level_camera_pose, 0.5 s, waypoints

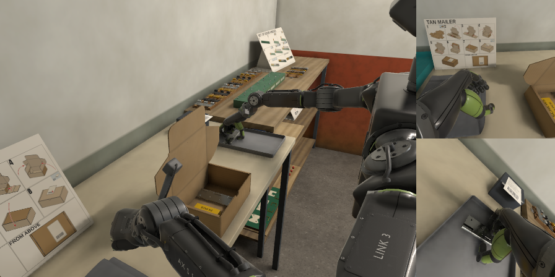R 94 638 1276, 0 100 -1, -92 0 39, 29, tips 16 17 107, 16 78 107, 6 43 74, -10 40 66, -21 39 59. L -143 481 524, 14 82 55, 97 -1 -24, 36, tips 15 -21 124, 21 -72 126, 4 -73 125, -12 -73 121, -27 -75 110. Base. Camera 638, -1 44 90, 100 2 0
R524660569500600499408500539029t500500500i500500500m500500500r500500500l500500500 L464620381514582555597499476036t500500500i500500500m500500500r500500500l500500500 B500500500

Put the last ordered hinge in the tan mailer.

R524660569500600499408500539023t501501500i501492500l500500501 Lt500499500m500499500
